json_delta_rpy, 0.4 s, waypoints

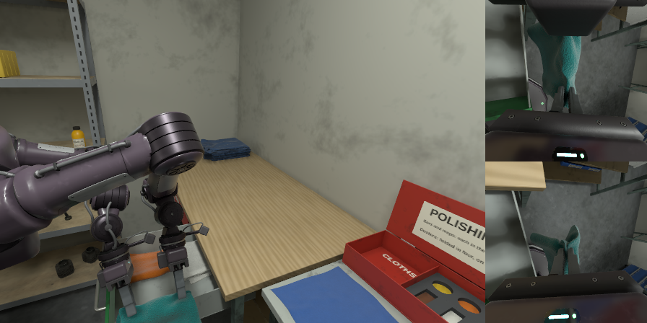R 367 -286 884, -16 -44 -88, -32 -82 47, 7. L 254 -241 883, -2 -49 -87, -39 -80 45, 8. Base. Camera 102 -740 1441, 69 64 -34, 69 -72 3

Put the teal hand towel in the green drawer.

{"right": {"position": {"x": -3.9, "y": -0.6, "z": -6.0}, "rotation": {"roll": -0.9, "pitch": 0.1, "yaw": 0.0}, "grip": 0.04}, "left": {"position": {"x": -5.1, "y": -0.1, "z": -6.7}, "rotation": {"roll": -1.1, "pitch": 0.8, "yaw": -0.2}, "grip": 0.04}, "base": {"forward": -0.1, "left": 0.1, "turn_left": 0.0}}
